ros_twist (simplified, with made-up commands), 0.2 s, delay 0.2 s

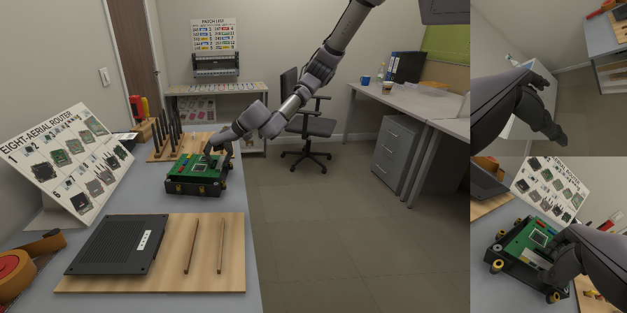R 350 -567 941, 8 -14 -99, 52 -84 16, 35, tips 15 20 124, 23 70 125, 5 70 125, -12 42 56, -28 39 51. L 470 279 1172, 0 0 -100, -97 26 0, 96, tips 15 12 123, 26 -106 124, 5 -106 125, -16 -106 122, -40 -102 103. Base. Camera 869 -5 1366, -65 -60 -47, -66 75 -3

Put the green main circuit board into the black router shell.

right_twist: {linear: {x: -0.002, y: -0.002, z: -0.094}, angular: {x: 0.00, y: 0.00, z: 0.00}}
right_gripper: {position: 0.020}
right_thumb: {thumb_x: 0.000, thumb_y: 0.000, thumb_z: 0.000}
right_index: {index_x: 0.000, index_y: 0.000, index_z: 0.000}
right_middle: {middle_x: 0.000, middle_y: 0.000, middle_z: 0.000}
right_ring: {ring_x: 0.000, ring_y: 0.000, ring_z: 0.000}
right_little: {little_x: 0.000, little_y: 0.000, little_z: 0.000}
left_twist: {linear: {x: 0.000, y: 0.000, z: 0.000}, angular: {x: 0.00, y: 0.00, z: 0.00}}
left_gripper: {position: 0.096}
left_thumb: {thumb_x: 0.000, thumb_y: 0.000, thumb_z: 0.000}
left_index: {index_x: 0.000, index_y: 0.000, index_z: 0.000}
left_middle: {middle_x: 0.000, middle_y: 0.000, middle_z: 0.000}
left_ring: {ring_x: 0.000, ring_y: 0.000, ring_z: 0.000}
left_little: {little_x: 0.000, little_y: 0.000, little_z: 0.000}
cmd_vel: {linear: {x: 0.000, y: 0.000}, angular: {z: 0.00}}
